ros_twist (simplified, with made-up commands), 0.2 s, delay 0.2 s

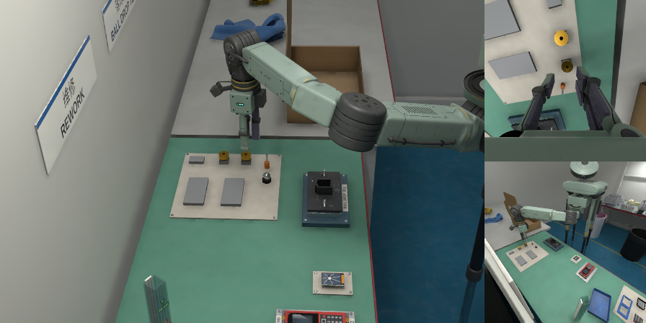R 733 -207 83, -1 0 -100, -41 -91 0, 38. Base. Camera 892 1244 1059, -8 -81 -58, -99 13 -4

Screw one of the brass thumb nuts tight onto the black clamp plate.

twist: {linear: {x: 0.000, y: 0.000, z: 0.000}, angular: {x: -0.02, y: 0.00, z: 0.03}}
gripper: {position: 0.038}
cmd_vel: {linear: {x: 0.000, y: 0.000}, angular: {z: 0.00}}
